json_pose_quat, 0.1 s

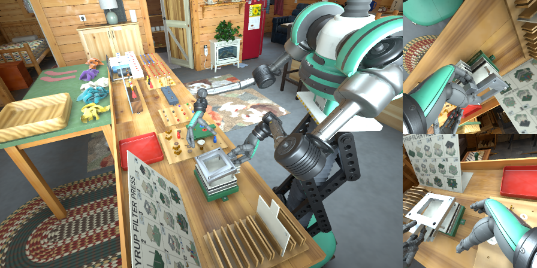R 475 -61 114, -49 55 -68, 85 45 -25, 96, tips 15 -12 123, 21 106 124, 4 106 125, -13 107 122, -28 104 102. L 357 69 114, 94 31 -14, 13 5 99, 15, tips 14 -31 124, 25 -61 125, 6 -61 125, -11 -43 56, -22 -42 51. Base. Camera 418 742 719, 7 -81 -58, -100 -4 -5
{"right": {"position": [0.475, -0.061, 0.114], "rotation": [0.389, -0.514, -0.758, -0.097], "gripper": 0.096, "thumb": [0.015, -0.012, 0.123], "index": [0.021, 0.106, 0.124], "middle": [0.004, 0.106, 0.125], "ring": [-0.013, 0.107, 0.122], "little": [-0.028, 0.104, 0.102]}, "left": {"position": [0.357, 0.069, 0.114], "rotation": [0.387, 0.442, 0.611, 0.530], "gripper": 0.015, "thumb": [0.014, -0.031, 0.124], "index": [0.025, -0.061, 0.125], "middle": [0.006, -0.061, 0.125], "ring": [-0.011, -0.043, 0.056], "little": [-0.022, -0.042, 0.051]}, "base": [0.000, 0.000, 0.000]}

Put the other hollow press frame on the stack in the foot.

{"left": {"position": [0.359, 0.070, 0.113], "rotation": [0.358, 0.466, 0.638, 0.497], "gripper": 0.026, "thumb": [0.014, -0.023, 0.125], "index": [0.024, -0.068, 0.125], "middle": [0.006, -0.069, 0.125], "ring": [-0.011, -0.041, 0.060], "little": [-0.022, -0.041, 0.054]}}
